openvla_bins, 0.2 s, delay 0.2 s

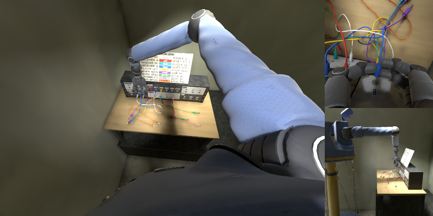R -193 -143 1001, -1 58 82, -100 3 -3, 5, tips 0 -15 157, 15 12 159, -15 13 160. Head -19 53. Camera 854, 1 -60 -80

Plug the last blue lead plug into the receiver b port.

128 128 128 128 128 128 0 128 128 128 128 128 128 128 128 128 128 128
